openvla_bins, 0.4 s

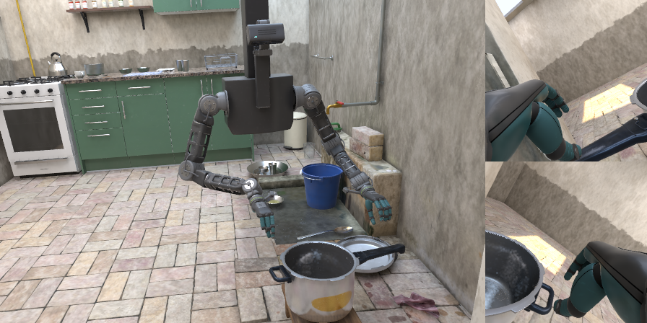R 111 288 1400, 18 97 -14, 19 -17 -97, 23, tips 14 20 125, 15 74 126, 6 43 75, -10 40 66. L 564 244 1484, 8 94 -34, -17 35 92, 58, tips 15 -10 124, 21 -83 125, 4 -83 125, -12 -84 122. Base. Camera 1164, -6 -94 -32

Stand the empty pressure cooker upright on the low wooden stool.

128 128 128 128 128 128 61 128 128 128 128 128 128 128 128 128 128 128 128 129 128 127 128 128 128 156 128 128 128 128 128 128 128 128 128 128 128 128 128 128 128
